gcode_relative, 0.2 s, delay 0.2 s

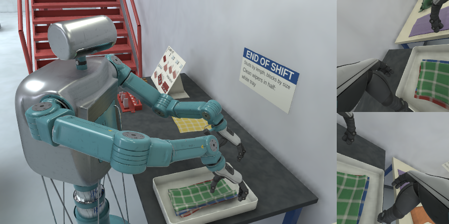R 621 -111 123, -6 0 -100, 100 0 -6, 83, tips 15 -2 124, 21 95 126, 4 96 125. L 621 104 123, -6 0 -100, -100 0 6, 83, tips 15 3 124, 21 -96 125, 4 -95 125. Base. Camera 547 -826 834, -17 86 -49, 98 21 2

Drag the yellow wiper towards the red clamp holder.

T1 G91 G1 X0.0 Y0.0 Z0.0 A0.0 B0.0 C0.0 S82.4
T2 G91 G1 X0.0 Y0.0 Z0.0 A0.0 B0.0 C0.0 S83.5
M100 (base) -35.3 42.5 5.3
